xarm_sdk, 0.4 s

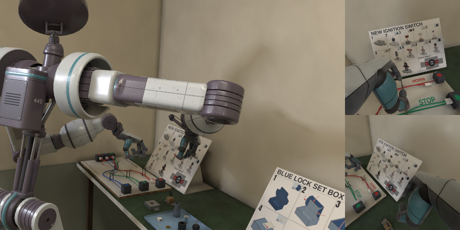R 482 -390 1005, -3 32 -95, 99 -13 -8, 9, tips 24 37 133, 26 79 135, 9 54 93. L 614 -67 914, -15 -33 -93, -90 43 -1, 17, tips 24 -32 133, 26 -85 135, 9 -54 93. Base. Camera -975 -980 1481, 90 41 -17, 42 -91 6
right.set_servo_cartesian([482.0, -390.5, 1005.5, -175.2, -18.0, 80.8])
right.set_gripper_position(68)
right.move_thumb(24.1, 36.9, 132.9)
right.move_index(26.2, 79.1, 134.8)
right.move_middle(8.7, 54.4, 92.8)
left.set_servo_cartesian([614.1, -67.1, 914.4, -179.5, -21.6, -115.9])
left.set_gripper_position(124)
left.move_thumb(24.4, -31.6, 133.2)
left.move_index(25.9, -84.8, 135.2)
left.move_middle(8.7, -54.1, 92.7)
base.move(0.0, 0.0, 0.0)

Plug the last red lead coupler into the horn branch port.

right.set_servo_cartesian([482.1, -390.5, 1005.5, -175.3, -18.1, 80.8])
right.move_thumb(24.2, 36.4, 133.0)
right.move_index(26.2, 78.5, 134.9)
right.move_middle(8.7, 54.9, 92.7)
left.set_servo_cartesian([595.9, -137.2, 872.3, -179.3, -24.7, -123.7])
left.set_gripper_position(126)
left.move_thumb(24.4, -31.1, 133.2)
left.move_index(25.9, -84.9, 135.2)
left.move_middle(8.7, -54.1, 92.9)
base.move(-0.1, -0.1, 0.0)
